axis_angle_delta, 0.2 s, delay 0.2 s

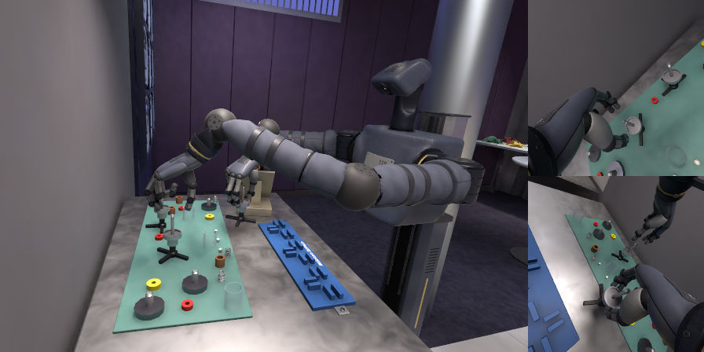R 528 -57 966, 1 0 -100, 88 48 1, 37, tips 15 20 124, 24 73 126, 6 73 125, -10 42 56, -22 42 51. L 728 40 1002, 0 0 -100, -97 25 0, 52, tips 15 -14 124, 24 -80 125, 6 -80 125, -10 -40 66, -21 -39 59. Base. Camera 777 749 1281, -35 -90 -27, -94 34 8

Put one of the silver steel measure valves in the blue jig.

right position: -5.9 1.4 0.2; rotation: 0.00 0.02 -1.00 30.6; gripper: 2.3; thumb: 0.1 1.5 -0.3; index: -0.1 -0.8 -0.1; middle: 0.0 -0.7 -0.2; ring: 0.0 0.0 0.0; little: 0.0 0.0 0.0
left position: 0.0 0.0 0.0; thumb: 0.0 0.0 0.0; index: 0.0 0.1 0.0; middle: 0.0 0.0 0.0; ring: 0.0 0.0 -0.1; little: 0.0 0.0 0.0
base: 0.0 0.0 0.0
